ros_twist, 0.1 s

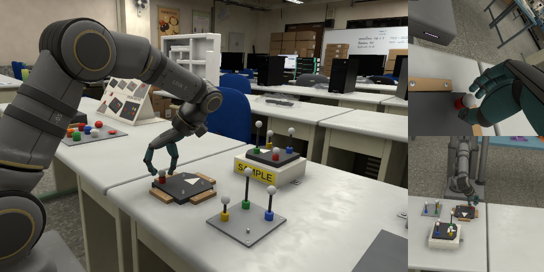R 411 104 46, 0 0 -100, -73 69 0, 27, tips 13 20 104, 18 60 105, 3 59 105. Base. Camera 34 -434 326, 67 69 -28, 72 -69 2

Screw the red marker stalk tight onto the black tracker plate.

twist: {linear: {x: 0.000, y: 0.000, z: 0.000}, angular: {x: 0.00, y: 0.00, z: 0.00}}
gripper: {position: 0.023}
thumb: {thumb_x: 0.000, thumb_y: 0.000, thumb_z: 0.000}
index: {index_x: 0.000, index_y: -0.010, index_z: 0.000}
middle: {middle_x: -0.004, middle_y: -0.015, middle_z: 0.000}
cmd_vel: {linear: {x: 0.000, y: 0.000}, angular: {z: 0.00}}
